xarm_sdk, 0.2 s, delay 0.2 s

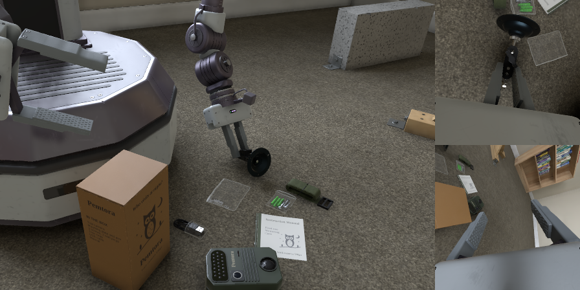R 414 3 357, 36 88 -31, 28 22 94, 90. L 206 383 24, 62 5 -79, 8 -100 0, 19. Camera 873 -87 580, -72 43 -54, 49 87 5
right.set_servo_cartesian([414.4, 2.7, 356.9, 108.3, -9.5, 154.7])
right.set_gripper_position(738)
left.set_servo_cartesian([206.5, 382.6, 23.7, 179.7, -38.2, 4.8])
left.set_gripper_position(152)

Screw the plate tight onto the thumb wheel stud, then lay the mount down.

right.set_servo_cartesian([414.3, 2.9, 357.0, 108.3, -9.5, 154.7])
left.set_servo_cartesian([206.0, 382.7, 8.7, 179.9, -38.2, 5.1])
left.set_gripper_position(67)
